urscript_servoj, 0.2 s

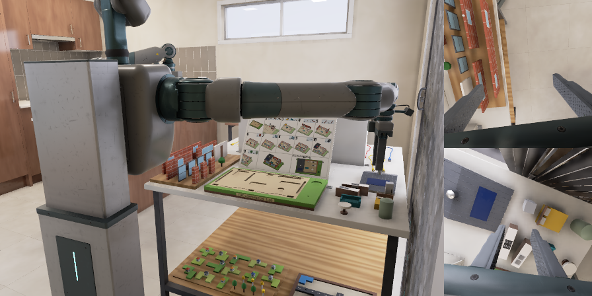R joints 88 74 -89 66 -90 88 -106, 556 -717 112, 0 1 -100, -99 -15 0, 48. L joints 101 33 -84 78 -83 103 -134, 692 233 283, 0 0 -100, 0 100 0, 128. Torso joints 685. Base. Camera -719 -655 478, 89 39 -25, 39 -92 -2
servoj([1.5318, 1.2862, -1.5532, 1.1565, -1.5661, 1.5428, -1.8560]) # right
rq_move(159) # right
servoj([1.7658, 0.5827, -1.4718, 1.3658, -1.4520, 1.8028, -2.3357]) # left
rq_move(0) # left
set_torso([0.685])
set_base([0.000, 0.000, 0.0000])

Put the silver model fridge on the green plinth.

servoj([1.4779, 1.2840, -1.5571, 1.0368, -1.5596, 1.4882, -1.8341]) # right
servoj([1.7655, 0.5828, -1.4720, 1.3647, -1.4522, 1.8029, -2.3369]) # left
set_base([0.000, 0.000, 0.0005])
